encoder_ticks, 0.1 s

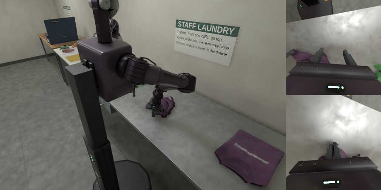R joints 65 19 -111 87 -52 -16 137, 372 -16 856, -5 16 -99, -28 95 17, 4. L joints -66 147 17 118 -26 -2 142, 359 241 950, -2 -5 -100, 27 96 -6, 66. Torso joints 901. Base. Camera -318 -756 1693, 52 66 -54, 77 -64 -4
2791,2267,790,3039,1455,1870,3610,4,1295,3716,2238,3385,1754,2021,3660,66,901,0,0,2048

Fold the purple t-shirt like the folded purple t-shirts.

2792,2267,791,3036,1453,1873,3609,5,1295,3713,2238,3386,1754,2020,3658,66,901,0,0,2048
